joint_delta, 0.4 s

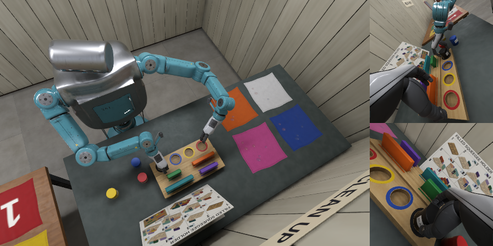R joints 67 -2 -79 84 22 -87 74, 496 95 864, -1 0 -100, 99 11 -1, 43, tips 15 16 124, 21 73 125, 4 74 125. L joints 43 64 -19 93 96 -82 -46, 479 382 974, 0 0 -100, -50 87 0, 75, tips 15 -2 124, 21 -92 125, 4 -92 126. Torso joints 294. Base. Camera 761 25 2016, -34 24 -91, 48 88 6

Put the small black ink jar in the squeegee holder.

R494499497494495507501485t501517497i499490498m500494499 L500500500500500500500501t500500500i500500500m500500500 B500500500
